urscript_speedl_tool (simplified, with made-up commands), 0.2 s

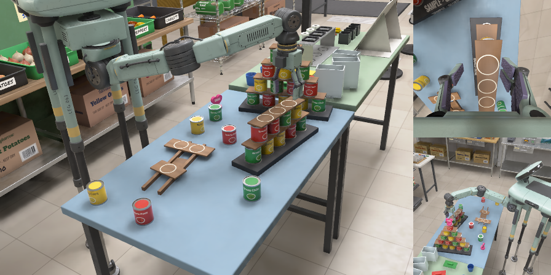R 232 581 1342, 0 100 0, 71 0 -70, 76. Base. Camera 769, -4 48 87, 100 8 0

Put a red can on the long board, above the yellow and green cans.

speedl(in_tool([-0.138, -0.148, -0.027, 0.01, 0.00, 0.36]), a=5)
rq_move(93)
set_base([0.000, 0.000, 0.00])
